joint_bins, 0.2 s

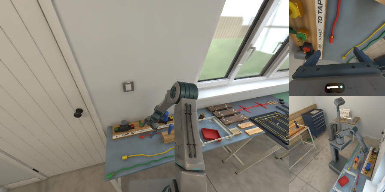R joints 9 48 13 106 25 43 36, 514 101 110, -20 44 -88, -85 -53 -7, 110. Torso joints 578. Base. Camera 11 146 845, 81 -4 -59, -5 -100 0

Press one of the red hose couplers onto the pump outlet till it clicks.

131 138 128 123 144 123 141 255 128 128 128 128
